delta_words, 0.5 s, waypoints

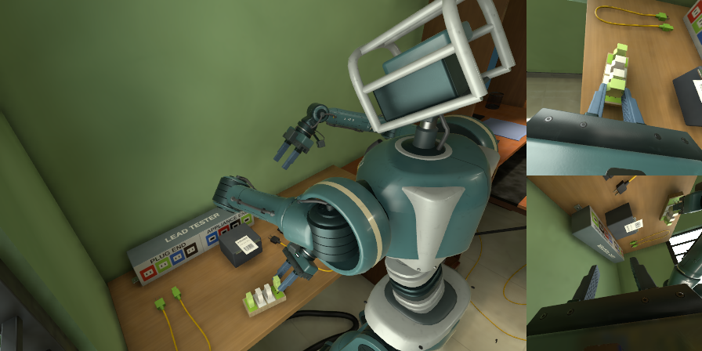R 20 514 878, -65 71 -29, 42 1 -91, 54. L -16 752 560, -69 67 -29, -40 -1 92, 27. Base. Camera 814, -5 54 84, 100 9 0

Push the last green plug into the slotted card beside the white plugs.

R right 0 L down 2 away 2 ccw 1 close 27 B500500500
